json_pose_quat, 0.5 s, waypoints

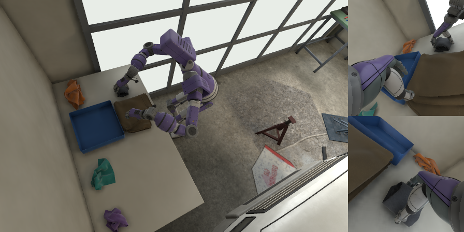R 588 -77 26, 4 1 -100, 96 26 4, 92, tips 15 -6 125, 21 100 126, 4 101 125, -12 99 122. L 526 265 164, 15 -8 -99, -85 50 -17, 51, tips 15 -14 124, 21 -80 126, 4 -80 126, -12 -81 122. Base. Camera 562 938 1469, -22 -43 -87, -97 21 15
{"right": {"position": [0.588, -0.077, 0.026], "rotation": [0.014, 0.607, 0.794, 0.016], "gripper": 0.092, "thumb": [0.015, -0.006, 0.125], "index": [0.021, 0.100, 0.126], "middle": [0.004, 0.101, 0.125], "ring": [-0.012, 0.099, 0.122]}, "left": {"position": [0.526, 0.265, 0.164], "rotation": [0.044, -0.495, 0.865, -0.073], "gripper": 0.051, "thumb": [0.015, -0.014, 0.124], "index": [0.021, -0.080, 0.126], "middle": [0.004, -0.080, 0.126], "ring": [-0.012, -0.081, 0.122]}, "base": [0.000, 0.000, 0.000]}

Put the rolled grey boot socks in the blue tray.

{"right": {"rotation": [0.016, 0.611, 0.791, 0.019], "gripper": 0.076, "thumb": [0.015, 0.002, 0.124], "index": [0.021, 0.092, 0.125], "middle": [0.004, 0.092, 0.125], "ring": [-0.012, 0.092, 0.122]}, "left": {"gripper": 0.052, "thumb": [0.015, -0.013, 0.124], "middle": [0.004, -0.079, 0.125], "ring": [-0.012, -0.080, 0.122]}}
